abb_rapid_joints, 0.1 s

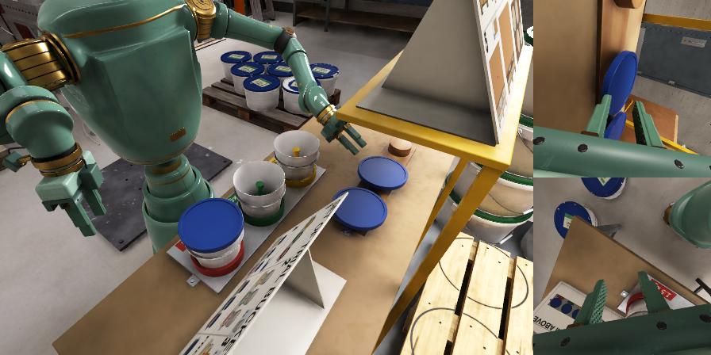R joints 116 80 -106 131 122 -110 40, 371 -360 1017, 9 -9 -99, -71 69 -13, 46. L joints 62 55 -81 94 6 -35 1, 642 289 902, 89 -15 -43, 42 -8 90, 32. Torso joints 326. Base. Camera 856 -422 1432, -46 57 -68, 80 60 -4
T_ROB_R: MoveAbsJ [116.2,80.1,-106.5,131.0,121.8,-109.9,40.0], vmax, fine, tool0;
T_ROB_R: g_MoveTo 46.0;
T_ROB_L: MoveAbsJ [62.4,54.6,-81.3,94.0,6.2,-35.1,1.2], vmax, fine, tool0;
T_ROB_L: g_MoveTo 32.0;
Set_torso [326.2];
Set_base [0.0,0.0,0.0];

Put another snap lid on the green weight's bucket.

T_ROB_L: MoveAbsJ [62.0,54.1,-81.1,93.3,5.6,-34.8,1.4], vmax, fine, tool0;
Set_base [0.1,0.2,0.0];
